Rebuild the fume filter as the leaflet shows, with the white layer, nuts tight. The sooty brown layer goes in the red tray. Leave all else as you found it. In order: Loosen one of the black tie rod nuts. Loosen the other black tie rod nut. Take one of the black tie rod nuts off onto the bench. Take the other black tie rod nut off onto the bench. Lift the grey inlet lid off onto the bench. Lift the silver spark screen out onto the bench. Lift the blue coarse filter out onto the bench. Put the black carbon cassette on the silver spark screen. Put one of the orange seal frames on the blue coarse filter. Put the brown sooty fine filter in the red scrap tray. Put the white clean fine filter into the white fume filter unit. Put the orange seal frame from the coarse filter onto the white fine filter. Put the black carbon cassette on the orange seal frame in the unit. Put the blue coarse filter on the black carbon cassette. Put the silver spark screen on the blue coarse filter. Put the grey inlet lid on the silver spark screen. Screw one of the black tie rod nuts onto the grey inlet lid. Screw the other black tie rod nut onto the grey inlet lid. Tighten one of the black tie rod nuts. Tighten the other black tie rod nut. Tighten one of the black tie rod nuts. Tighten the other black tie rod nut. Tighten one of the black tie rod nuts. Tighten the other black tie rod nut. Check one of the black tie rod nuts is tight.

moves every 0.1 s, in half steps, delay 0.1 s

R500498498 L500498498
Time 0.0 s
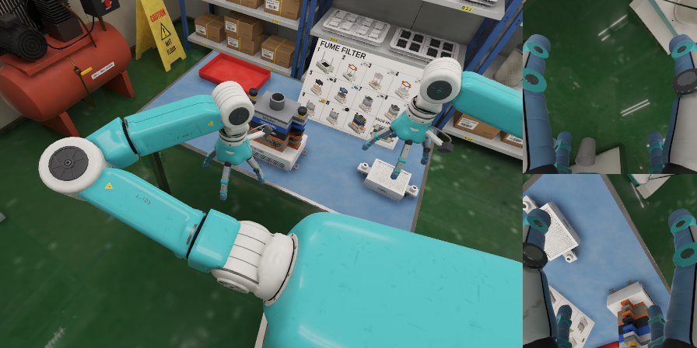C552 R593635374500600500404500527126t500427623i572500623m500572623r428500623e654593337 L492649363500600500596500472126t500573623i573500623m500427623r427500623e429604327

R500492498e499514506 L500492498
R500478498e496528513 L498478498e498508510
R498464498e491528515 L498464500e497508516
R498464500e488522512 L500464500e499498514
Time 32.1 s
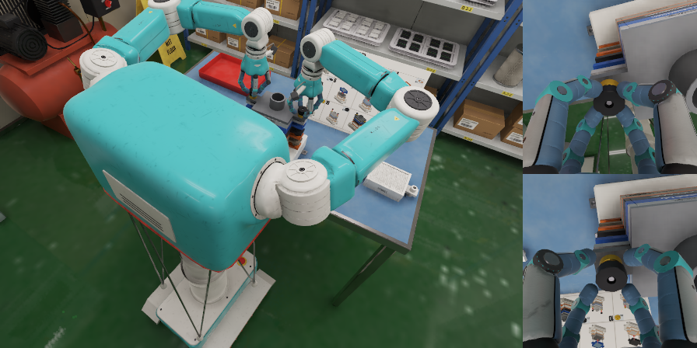C552 R543653431500600500491500600040t500473623i526500623m500526623r473500623e587604375 L503653451499600500598501518022t500518622i519500622m500482622r483500623e436607479

R499498498500620500500 L498494501503378501500
R499496498500622500500 L498494501501378502500
R499498498500622500500e502492496 L498494501500378500500
R499498498500622500500 L498494501500378500500e498500501
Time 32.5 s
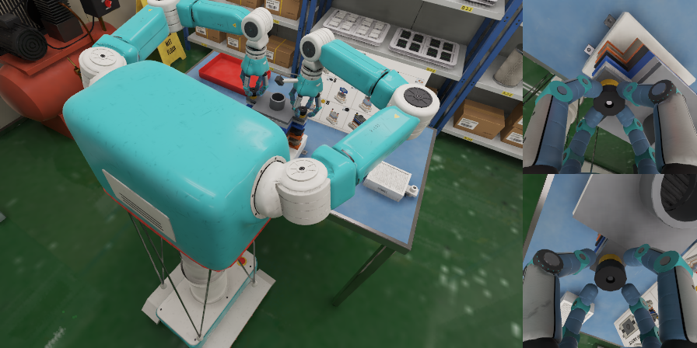C552 R543653431500600500572500569040t500473623i526500623m500526623r473500623e586603375 L503653451500600500547500588022t500518622i519500622m500482622r483500622e436606479

R499498498500622500500 L498494501501376502500
R499496498500622500500t500505500i495500500m500493500r507500500 L497494499501376502500t500492496i489500495m500511495r512500494
R499494498500622500500m500491500r509500500e501488497 L497494499500378500500t500501500i499500500m500501500r501500500
R498496497500596500500t500505500i495500500m500496500r504500500 L499494498500406500500t500501500i501500500m500499500r499500500
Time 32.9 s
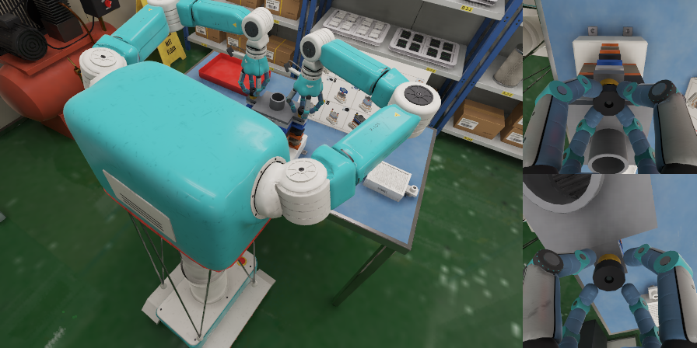C552 R543653431500600500599500487038t500474623i526500623m500525623r474500623e586601374 L503653451500600500460500592023t500518622i519500622m500482622r483500623e436605479

R498498497500548500500t500505500i495500500m500496500r505500500 L499496498500452500500t500502500i502500500m500498500r497500500
Rt500501500i499500500m500499500r501500500 L499496498t500503500i503500500m500497500r497500500
R500498500t500504498i493500497m500493497r507500497 Lt500506500i505500500m500494500r493500500
Rt500510495i485500493m500485493r515500493
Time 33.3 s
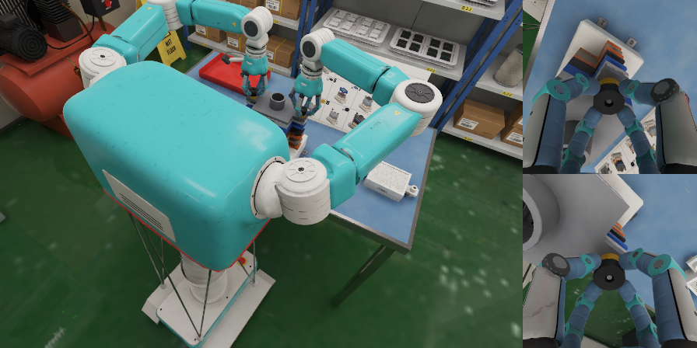C552 R543653431500600500584500446026t500479623i521500623m500519623r481500623e586600374 L503652452500600500425500566028t500521623i522500623m500479623r480500623e436604479

R499498498502494499500t500516491i477500487m500477487r523500487 L499498498500506500500r495500500
R499496498502454499500t500514493i481500490m500482490r520500489 L499498498500546500500i502500500m500498500
R499496498500408500500t500510496i486500494m500486494r515500493 L499498498500592500500
R499496498500384500500 L499498498500616500500m500499500r499500500
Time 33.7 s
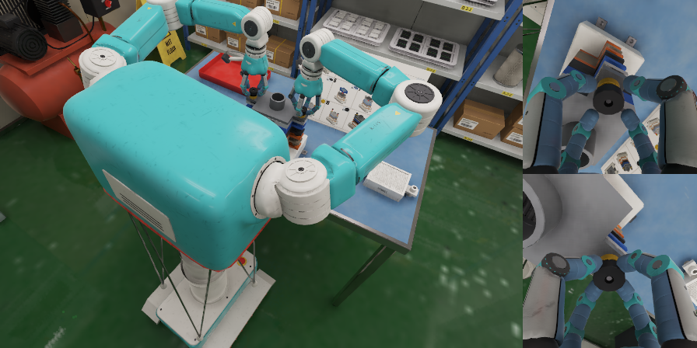C552 R543653431500600500591500458022t500481622i518500622m500517622r483500622e586600374 L503652452500600500435500576038t500526623i526500623m500474623r474500623e436604479

R499496498500380500500e502504499 L499498498502620499500
R499496498500378500500t500510495i486500493m500486493 L499496498502622499500
R499496498500378500500 L498496497500622500500
R498496497500378500500 L498498497500622500500
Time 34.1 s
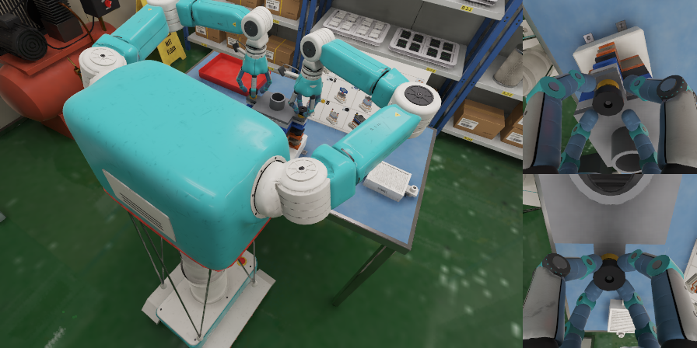C552 R543653431500600500591500542023t500481622i519500622m500517622r482500622e586602374 L503652452500600500516500599039t500526623i527500623m500474623r473500623e436606479

R498496497502380499500 L499498498500620500500
R498496497502378499500t500510495i484500492m500485492r516500492e500502500 L499498498500622500500
R499496496500378500500t500512494i482500490m500482490r518500490 L501496497499622498500
R499496496499378498500t500514493i480500489m500480489r520500489 L498496497499622498500
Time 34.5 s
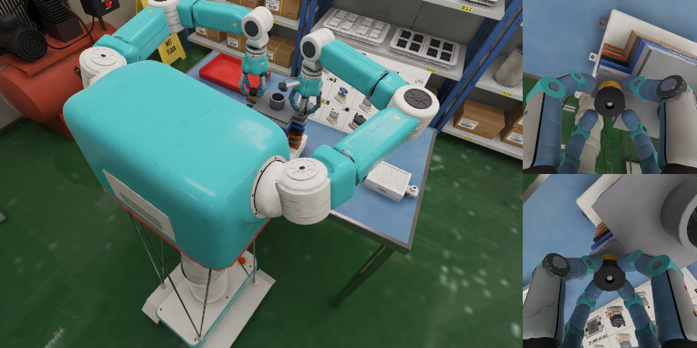C552 R543653431500600501524500597023t500481622i518500622m500517622r482500622e587603374 L503652452499600500587500549039t500526623i527500623m500474623r473500623e436607479

R499496496499378498500i479500488m500479488r521500488 L498496497502620499500
R499496496500378500500 L499498496502622499500
R501496497500378500500e500500500 L501498497500622500500
R501496497502378499500 L499498498500622500500
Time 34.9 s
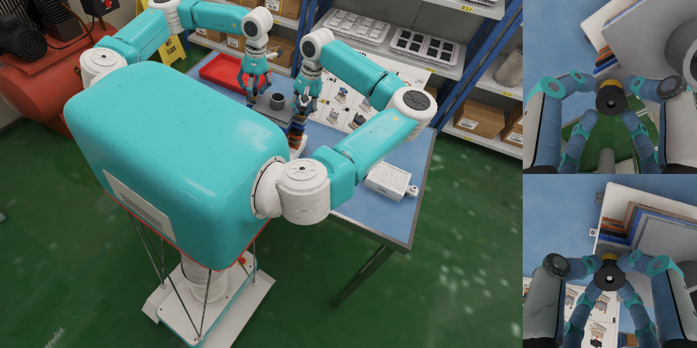C552 R543653431500600500439500579022t500482622i518500622m500517622r482500622e586605375 L503652452500600500593500463039t500526623i527500623m500474623r473500623e436608479

R501496497502378499500 L499496498500622500500
R502496496500378500500 L499496498500622500500
R502496496499378498500 L499496498500622500500
R501496497501378497500 L499498498500622500500
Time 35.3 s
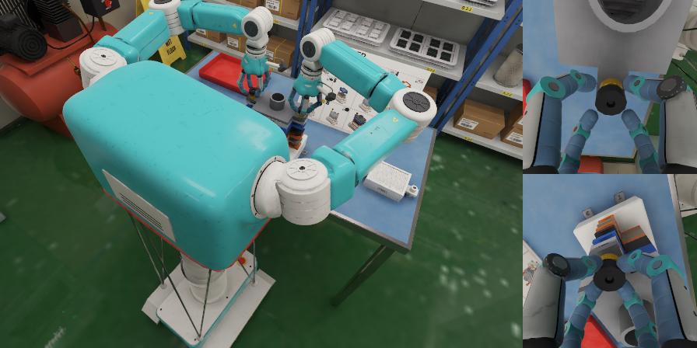C552 R542653431499600500400499502022t500482622i518500622m500517622r482500622e586606375 L503652452500600500529500404039t500526623i527500623m500474623r473500623e437609479

R501496497502378499500e500498500 L501498497500622500500
R502496499500378500500 L501498497499622498500
R502496499500378500500 L499496498499622498500
R502496499502378499500 L499496498500622500500
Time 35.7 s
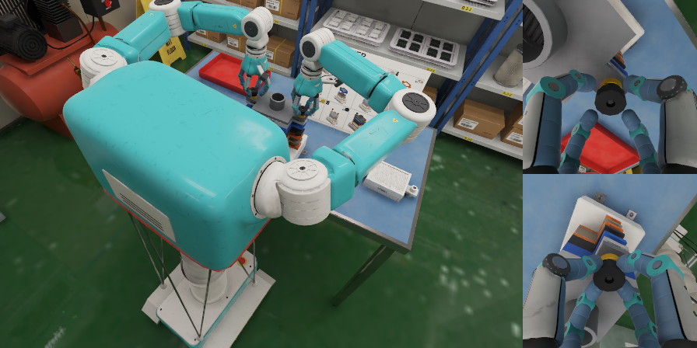C552 R542653431500600499437500423022t500482622i518500622m500517622r482500622e586606375 L503652451500600500443500418039t500526623i527500623m500474623r473500623e437610479

R502496499502378499500t500511495i484500492m500483491r518500491 L500498500500620500500t500498500i497500500m500502500r503500500
R502496499502378499500t500504498i494500497m500493497r507500497 L500498500500622500500t500496500i495500500m500509500r505500500
R500496500500386500500t500499500i501500500m500501500r499500500e500500500 L499498498500616500500m500504500
R500496500500424500500t500498500i502500500m500502500r498500500 L501498497500576500500t500496500i495500500m500504500r505500500
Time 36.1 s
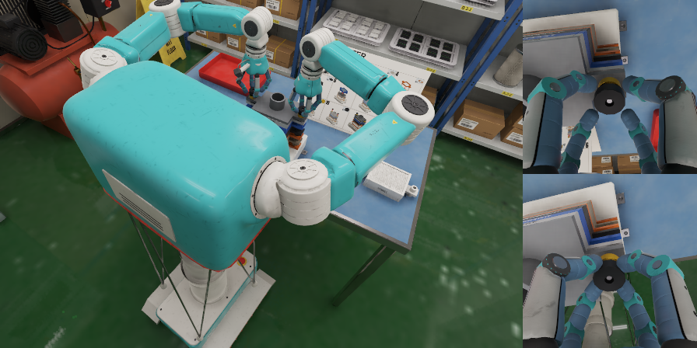C552 R543652431500600500521500402023t500481622i518500622m500517622r482500622e586608375 L503652452500600500400500493035t500524623i525500623m500476623r475500623e437610479

R500496500500476500500t500497500i503500500m500503500r497500500 L499498498500524500500t500496500i495500500m500504500r505500500
R499498498500540500500t500496500i504500500m500504500r497500500 L499496498500460500500t500496500i495500500r505500500
R499498498500590500500t500496500i505500500m500506500r494500500 L499496498500410500500t500499500i496500499m500503499r503500499
R499498498500614500500t500497500 L499498498500384500500t500495497i490500495m500509495r509500495
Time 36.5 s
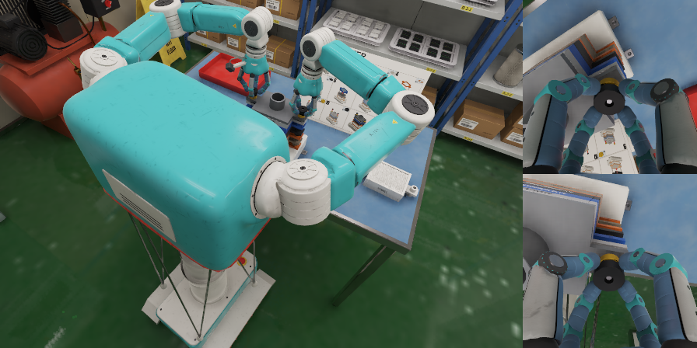C552 R543652431500600500541500409030t500477623i521500622m500520622r479500623e586608375 L503652452500600500401500515027t500521623i521500624m500480623r480500623e437610479

R499498498500620500500t500498501i503500501m500504501e502492499 L499498498501380502500t500490495i484500491m500515492r515500492e500500500
R499498498500622500500i502500501 L499496498501378502500t500490495i484500492r515500492
R498496497500622500500i502500501 L499494498500376500500r514500493
R498496497500622500500t500499500m500501500 L499494498502378499500
